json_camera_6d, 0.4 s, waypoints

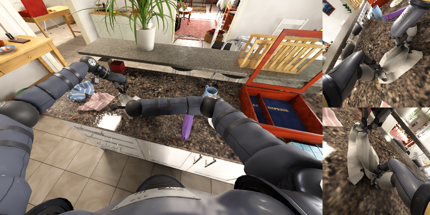R -119 30 657, 0 58 82, 5 -82 58, 0, tips 16 43 122, 23 53 124, 5 51 123, -10 43 57, -22 42 51. L -233 -99 670, 2 61 79, -95 26 -19, 0, tips 17 -39 125, 27 -49 125, 6 -45 123, -10 -43 56, -22 -41 51. Base. Head -6 52. Camera 547, 0 -62 -78
{"right": {"position": [-0.119, 0.030, 0.657], "rotation": [-0.999, -0.043, 0.027, 0.051, -0.816, 0.576], "gripper": 0.000, "thumb": [0.016, 0.043, 0.122], "index": [0.023, 0.053, 0.124], "middle": [0.005, 0.051, 0.123], "ring": [-0.010, 0.043, 0.057], "little": [-0.022, 0.042, 0.051]}, "left": {"position": [-0.233, -0.099, 0.670], "rotation": [0.322, 0.744, -0.586, -0.947, 0.263, -0.186], "gripper": 0.000, "thumb": [0.017, -0.039, 0.125], "index": [0.027, -0.049, 0.125], "middle": [0.006, -0.045, 0.123], "ring": [-0.010, -0.043, 0.056], "little": [-0.022, -0.041, 0.051]}, "base": [0.000, 0.000, 0.000], "head": [-0.099, 0.902]}

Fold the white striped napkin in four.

{"right": {"position": [-0.116, 0.031, 0.654], "rotation": [-0.999, -0.040, 0.031, 0.050, -0.812, 0.581], "gripper": 0.000, "thumb": [0.018, 0.063, 0.113], "index": [0.021, 0.040, 0.120], "middle": [0.005, 0.041, 0.118], "ring": [-0.011, 0.044, 0.056], "little": [-0.022, 0.042, 0.051]}, "left": {"position": [-0.233, -0.099, 0.671], "rotation": [0.322, 0.743, -0.587, -0.947, 0.263, -0.186], "gripper": 0.000, "thumb": [0.019, -0.069, 0.111], "index": [0.020, -0.036, 0.119], "middle": [0.004, -0.036, 0.118], "ring": [-0.010, -0.043, 0.056], "little": [-0.021, -0.041, 0.051]}, "base": [0.000, 0.000, 0.000], "head": [-0.099, 0.902]}
